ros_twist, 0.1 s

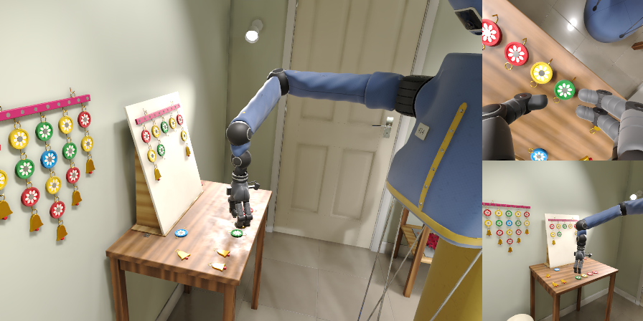R 668 -278 59, 0 0 -100, -28 96 0, 47, tips 0 -36 159, 15 34 160, -15 34 161. Base. Camera 770 806 720, -9 -93 -35, -100 7 6

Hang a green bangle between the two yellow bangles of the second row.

twist: {linear: {x: 0.007, y: 0.002, z: -0.028}, angular: {x: 0.00, y: 0.00, z: 0.00}}
gripper: {position: 0.047}
thumb: {thumb_x: 0.000, thumb_y: 0.000, thumb_z: 0.000}
index: {index_x: 0.000, index_y: 0.000, index_z: 0.000}
middle: {middle_x: 0.000, middle_y: 0.000, middle_z: 0.000}
cmd_vel: {linear: {x: 0.000, y: 0.000}, angular: {z: 0.00}}
